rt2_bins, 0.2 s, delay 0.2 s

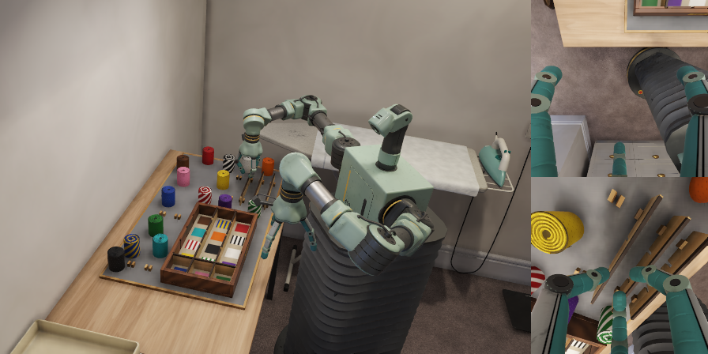R 297 -508 912, 0 1 -100, -87 49 0, 30, tips 0 -23 146, 20 11 147, -20 12 146. L 422 163 1126, 0 0 -100, 0 -100 0, 142, tips 0 82 147, 71 -41 147, -71 -41 147. Base. Camera 900 1118 2014, -32 -78 -54, -94 32 10

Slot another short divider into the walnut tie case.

0 128 128 127 128 128 128 202 128 128 128 128 128 128 128 128 128 128 128 128 128 128 128 0 128 128 128 128 128 128 128 128 128 128 128 128
